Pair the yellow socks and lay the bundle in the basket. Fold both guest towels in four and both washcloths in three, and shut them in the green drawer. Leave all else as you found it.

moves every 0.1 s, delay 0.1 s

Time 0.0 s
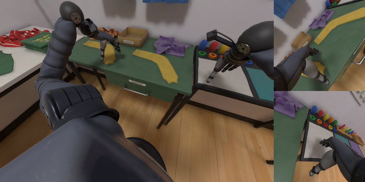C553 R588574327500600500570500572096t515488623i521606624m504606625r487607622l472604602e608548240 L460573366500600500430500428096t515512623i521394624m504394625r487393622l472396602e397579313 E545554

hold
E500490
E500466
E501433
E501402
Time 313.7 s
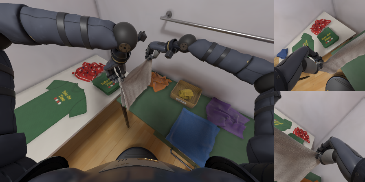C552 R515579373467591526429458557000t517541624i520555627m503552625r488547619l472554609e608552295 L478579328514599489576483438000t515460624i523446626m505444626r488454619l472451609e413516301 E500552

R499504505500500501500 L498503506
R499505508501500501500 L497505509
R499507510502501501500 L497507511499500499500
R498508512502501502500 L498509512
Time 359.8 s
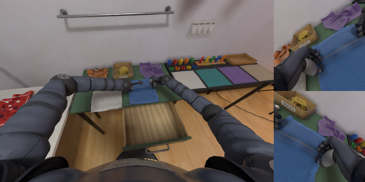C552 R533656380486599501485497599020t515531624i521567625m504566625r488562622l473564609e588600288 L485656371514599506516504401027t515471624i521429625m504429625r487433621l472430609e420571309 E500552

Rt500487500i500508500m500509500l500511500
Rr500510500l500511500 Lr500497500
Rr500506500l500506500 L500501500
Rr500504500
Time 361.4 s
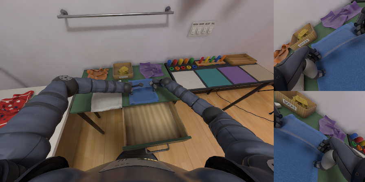C552 R533659380486599503485495599042t515518624i521575625m504575625r487576622l473578609e588602288 L486659371513599507515505401042t515482624i521425625m504425625r487424621l472422609e421573309 E500552

Rt500504501i500497501m500497501r500496500l500497500 Lt501496500i500503500m500504500r500504500l501505500
Rt500505500i500496500m500496500r500495500 Li500504500m500505500r500505500l501506500
Rt500506500i500495500m500496500r500495500l500496500 Ll500506500
Rt500506500i500494500m500495500r500495500l500496500 Lt500496500i500504500m500505500r500505500l500505500
Rr500495500l500496500 Lt500496500i500504500m500505500r500504500l500505500
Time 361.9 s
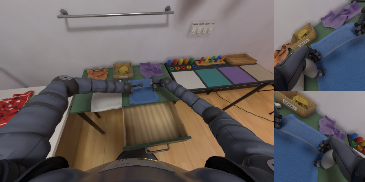C552 R533659380486599503485495599035t515521625i521571625m504571625r487571622l472574609e588602288 L486659371513599507515505401037t515481624i521429625m504429625r487429621l472429609e422573309 E500552

Rt500506500i500494500m500496501r500495500l500496500 Lm500505500r500504500l500505500
Rt500507499i500494499m500495500r500495500l500495500 Lt500495500i500504500m500505500r500504500l500505500
Rt500507499i500493499m500495500r500495500l500495500 Li500504500m500505500r500504500l500505500
Rt500507500i500494500m500495500r500495500l500495500 Lt500495500i500504500m500505500r500504500l500505500
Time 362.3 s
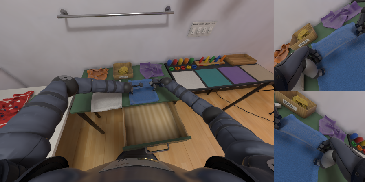C552 R533659380486599503485495599027t515524625i521566626m504567625r487566622l472570610e588602288 L486659371513599507515505401031t515479624i521433625m504434625r487434621l472434609e422573309 E500552

Rm500495500r500495500l500494500 Lt500494500i500504500m500505500r500504500l500504500
Rt499505500i500495500m500495500r500495500l500494500 Li500504500m500505500r500504500l500505500
Rt499507499i500494499m500495500r500494500l500494500 Lt500494500i500504500m500505500r500504500l500505500
Rt499508499i500494499m500495500r500494500l500494500 Lt499493500i500504500m500506500r500505500l500505500
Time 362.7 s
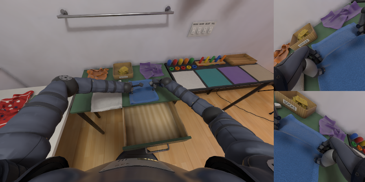C552 R533659380486599503485495599016t516529625i521560626m504561625r487559622l472562610e588602288 L486659371513599507515505401023t516476625i521438625m504438626r487439621l472440609e422573309 E500552

Ri500494500m500495500r500494500l500494500 Lt499492499i500504500m500506499r500505500l500505500
Rt500502499m500495500r500494500l500494500 Lt499496499i500505500m500507499r500505500l500505500
Ri500493499m500494500r500494499l501494500 Li500505500m499501499r500505500l501505500
Ri500492498m500500499r500494499l501494500 Li500505500r500505500l501505500
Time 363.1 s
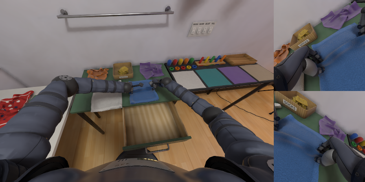C552 R533658380485599503485495599011t515531625i521556626m504557626r487553622l472555610e588602288 L486659371513599507515505401015t515473625i521442626m505443626r487445621l472446609e422573309 E500552

Ri500492498 Lt500498500i500506500r500505500
Rt500511498i500495498m500497499r500498500l500498499 Li500506499r500505500
Rt502524492i499489495m500493498 Li499507499r500505500
Rt503535485i498483491m501489496 Lt501490498i499506498m500501500r501501500l500498500
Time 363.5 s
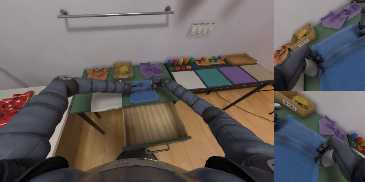C552 R533658380485599503485495599010t515529625i522553626m504556625r487548622l473549609e588602288 L486659371513599507515505401013t515473625i522447626m504443625r487450622l473451609e422573309 E500552

Rt504538482i498480490m501489495 Lt502477493i498512495m501505498
Rt504536483 Lt504465486i498519491m501508497r500500499l500499500
Lt504464484i498520490m501508496
Ri500479491 Lr500501500
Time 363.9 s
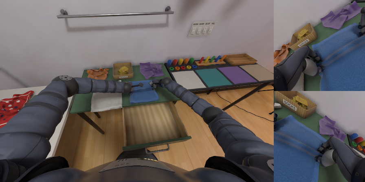C552 R533659380485599503485495599006t515533624i519554626m504554625r487548622l472549609e588602288 L486659371513599507515505401006t515468624i521449626m504445624r487451622l473450609e422573309 E500552

Rt505536484m501489496 Lt504466485m500508497r500501500l500501500
Rt505536483i500478490 Li497522490
Rt505537483m500489495 Lm500509497r500501500
Ri499478490m500488495 Lt504465484i497523489m500509496
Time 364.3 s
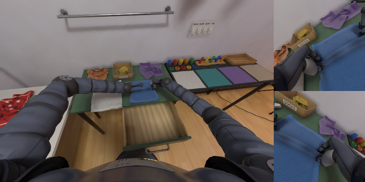C552 R533659380486599503485495599005t515533624i520553626m505554625r487548622l472549609e588602288 L486659371513599508515505401004t516466624i522448626m504446624r487452622l473451609e422573309 E500552

Lm500510496
Lt504464483i496523489
Ri497478490
Rt504538482
Ri497478490 Lt504463483m502510496
Rt504539482
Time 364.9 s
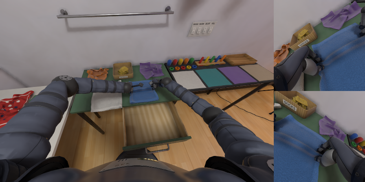C552 R533658380486599503485494599005t515532625i522552626m504553626r487548622l472549609e588602288 L486659371513599508515506401004t516467624i522450626m503448625r487453622l473451609e422573309 E500552

hold
Ri498478489m501488494 Lt503462483
Ri498477489
hold
Lt503462482
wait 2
R501504499 L499503500
R501501499 L499500500
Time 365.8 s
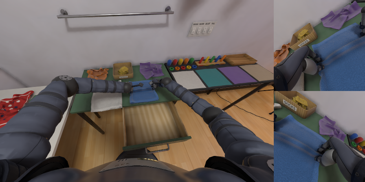C552 R533658380485599503485494599005t515533625i521552626m504553626r487548622l472549609e588602288 L486659371513599508515505401003t516466625i522449626m505447625r487453622l473451609e422573309 E500552

R502496499 L499494500m500511495
R502489498 L499488499
R502481496 L499481498
R501475495e511490501 L500476496m499511494
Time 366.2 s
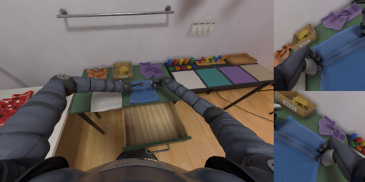C552 R533655378486599502485495599005t515533625i521553626m504553626r487548622l472549609e590600287 L485655370513599507516505401003t516466625i522449626m506447626r487453622l473451609e419570308 E500552

R502472494 L500472495
R503471493 L501471494e491479501
R503470491 L501470491
R503470489 L502470488
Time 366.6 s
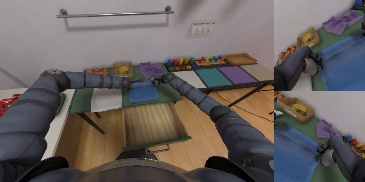C552 R534644376486599503485495599005t515533625i521553626m504553626r487548622l472549609e595597287 L486644368513599507515505401003t516466625i522449626m504448626r487453622l473451609e416564309 E500552

R504471486 L502472486
R505474484 L503475484
R505479482 L503479482e494485499
R506483480 L504482479
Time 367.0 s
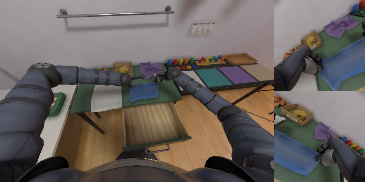C552 R536630369486599503485495599005t515533625i521553626m504553626r487548622l472549609e602593284 L487630361513599508516505401003t516466625i522449626m504448626r487453622l473451609e412555309 E500552

R507485476 L506486475
R508487472 L507488472
R508491470 L506490471
R508495470 L507494470e502497501
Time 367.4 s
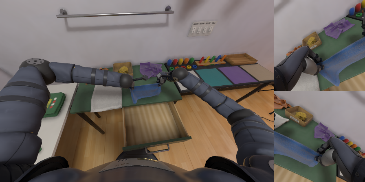C552 R538624359486599503485495599005t515533625i521553626m504553626r487548622l472549609e608591280 L490625351513599507515505401003t516466625i522449626m504448626r487453622l473451609e411553308 E500552

R509500470e519493480 L508501469e506499502
R510506469 L508506469e509503503
R510512470 L508511471
R509516474 L507515474
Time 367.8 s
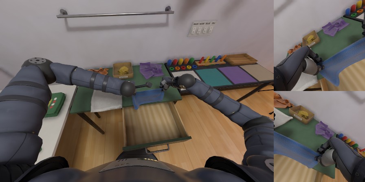C552 R542624346486599503485495599005t515533625i521553626m504553626r487548622l472549609e616589271 L493624338513599508516505401003t516466625i522449626m504448626r487453622l473451609e414553309 E500552

R506518483 L505519482
R504521490 L503521490
R503525495 L502524495
R502526498 L501526497e506513500
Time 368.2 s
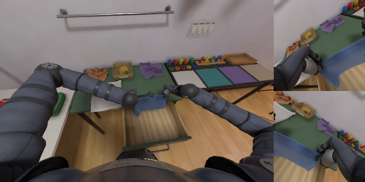C552 R544632338486599503485495599005t515533625i521553626m504553626r487548622l472549609e620590263 L496632330513599507516505401003t516466625i522449626m504448626r487453622l473451609e417560310 E500552

R502524499 L500524499
R501521499 L500520500
R501515499 L500514500
R501509500 L499509500
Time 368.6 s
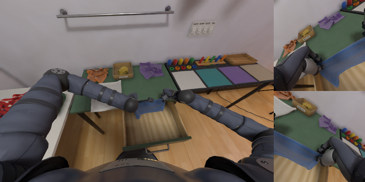C552 R545642337486599502485495599005t515533625i521553626m504553626r487548622l472549609e619593261 L496642329513599507516505401003t516466625i522449626m504448626r487453622l473451609e419566310 E500552

R501504501
hold
R501501500
hold
